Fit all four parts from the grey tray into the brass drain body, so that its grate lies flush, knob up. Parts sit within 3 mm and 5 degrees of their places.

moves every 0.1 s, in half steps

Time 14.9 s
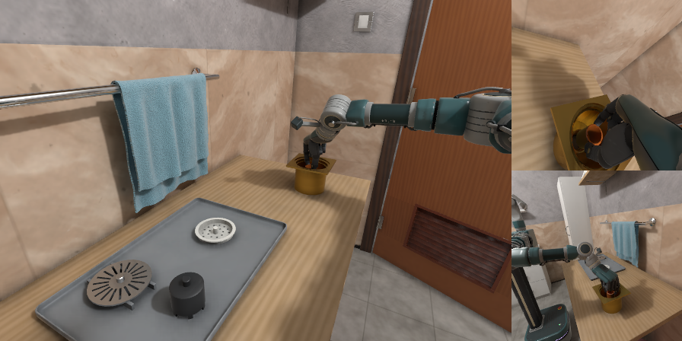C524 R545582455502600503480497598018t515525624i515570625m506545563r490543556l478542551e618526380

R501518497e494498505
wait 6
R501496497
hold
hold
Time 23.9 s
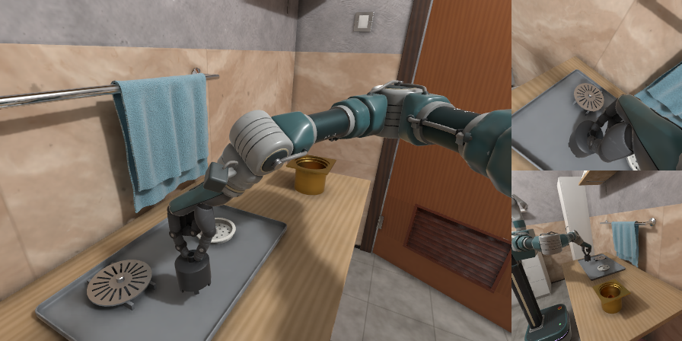C524 R476574343495599487406500535001t515535624i516559625m507544567r490540559l479540554e572523386

R556452584500528500500
R558460592500528500500t502513496m500500497r499501498l500501498
R560464591502528499500
R561468592501530497500
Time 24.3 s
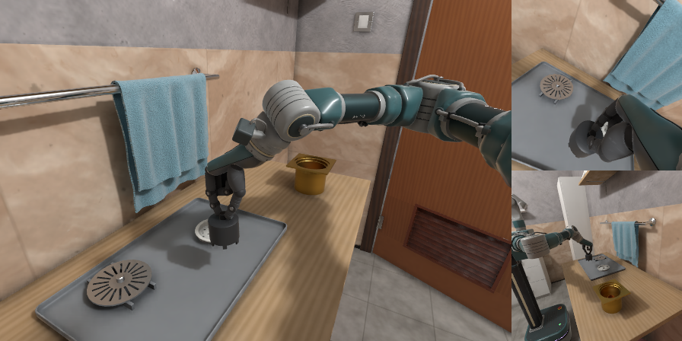C524 R488565362493599488415500553001t515535624i516559625m507544564r490541557l479541551e589521387

R561470592500530500500m500501499r500502499l500501499
R560472595500530500500
R562474594502528499500
R561476592502528499500
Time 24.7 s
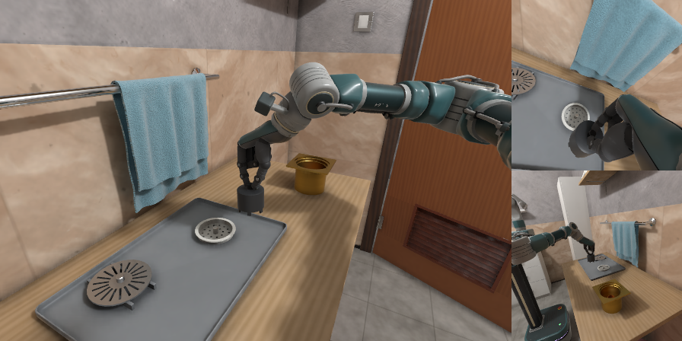C524 R500560382490599490428500569002t515535624i516559625m507545563r490543556l478542551e605522385

R561478592502528499500
R562480594500530500500
R562482594500530500500
R563482596502530499500
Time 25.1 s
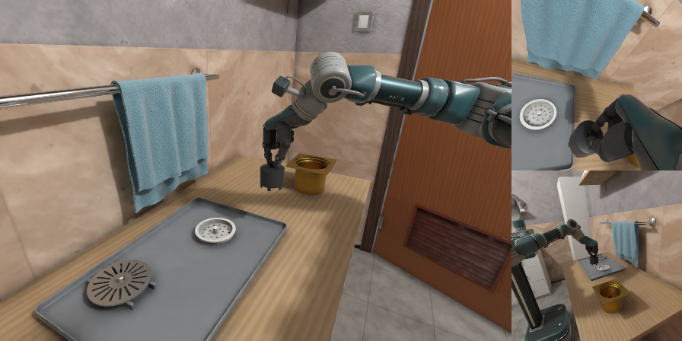C524 R513556402488599492444500583002t515535624i516559625m507545563r490543556l478542551e615523381

R562484594502528499500
R562486594502528499500
R562488594502530499500
R563490596502530499500
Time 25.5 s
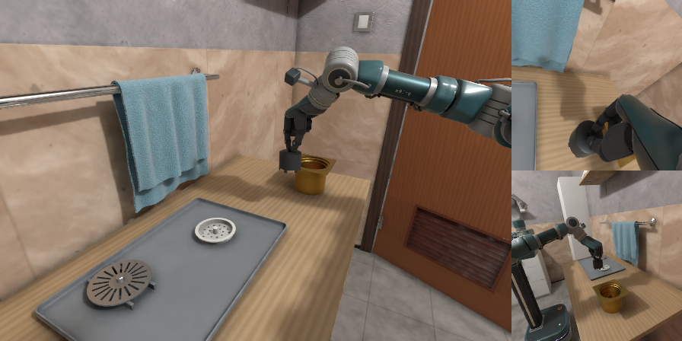C524 R526553422487599494462501593002t515535624i516559625m507545563r490543556l478542551e620523379

R563492596502530499500
R563498596502530499500
R562502594502528499500
R558510587502526499500
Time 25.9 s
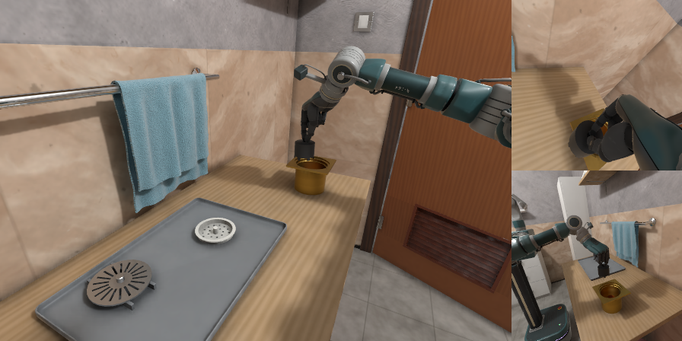C524 R537553440487599497480501598002t515535624i516559625m507545563r490543556l478542551e621523379

R550516576503524501500
R535526552503520501500
R522528529502514499500
R509518509
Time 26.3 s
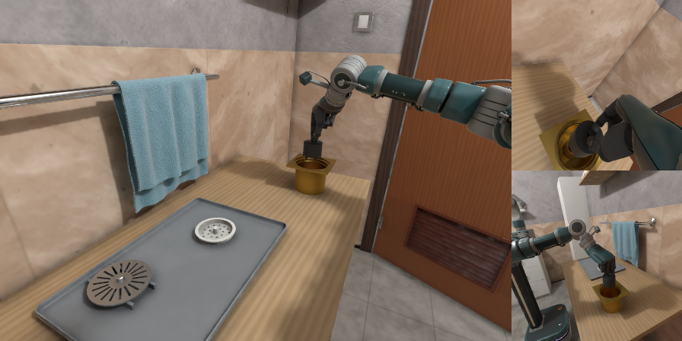C524 R547558455487599499496500600002t515535624i516559625m507545563r490543556l478542551e620523379

R503504501500502500500
hold
hold
R500514496503500501500
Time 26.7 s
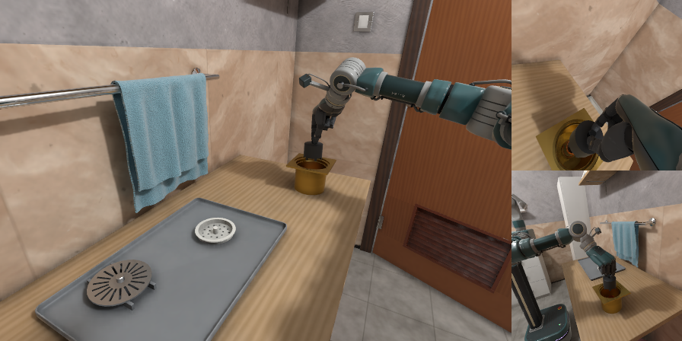C524 R547559455487599499497501600002t515535624i516559625m507545563r490543556l478542551e620523379

R501532493505500502500
R503550492505500502500
R504560494505500502500
R502566495
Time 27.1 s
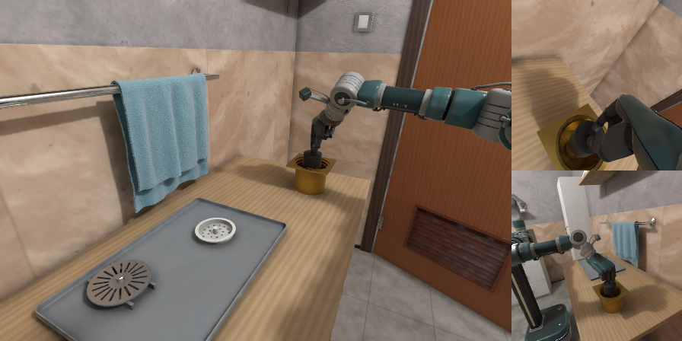C524 R547568455486599502497497600002t515535624i516559625m507545563r490543556l478542551e622524378

R501566497503500501500
R501554497
R501542497
R500526496
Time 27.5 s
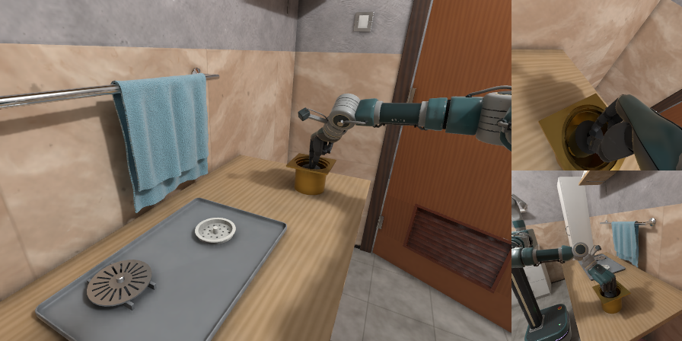C524 R547580455485599503497496600002t515535624i516559625m507545563r490543556l478542551e622525378

R500518496
R501514497
R501512497
R501506497
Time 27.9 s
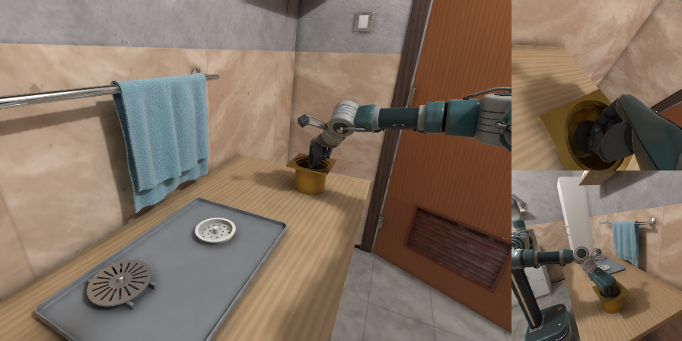C524 R547584455485599503497496600002t515535624i516559625m507545563r490543556l478542551e622525378

hold
R501498497
hold
Rt502509497i502490496
Rt501503499i501497499
Rt500499500i500501500
